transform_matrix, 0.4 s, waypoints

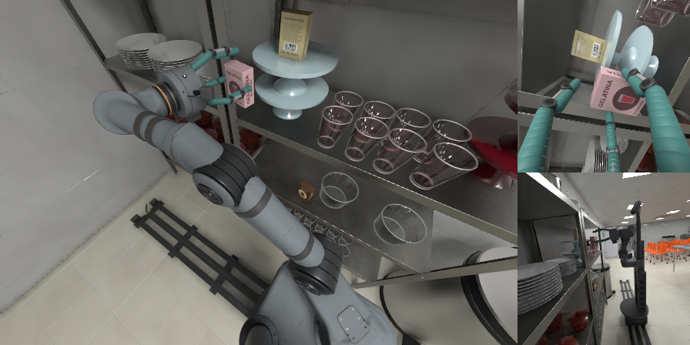R 399 540 1365, 99 -14 -9, -17 -85 -49, 92. Base. Camera 2 205 1599, 49 32 -81, 55 -84 0
matrix: 0.004 -0.168 0.986 0.399 -0.501 -0.854 -0.143 0.540 0.866 -0.493 -0.087 1.365; gripper: 0.092
base: 0.000 0.000 0.000

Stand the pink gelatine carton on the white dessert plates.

matrix: 0.001 -0.168 0.986 0.398 -0.498 -0.855 -0.146 0.543 0.867 -0.491 -0.085 1.365; gripper: 0.089
base: 0.000 0.099 0.002
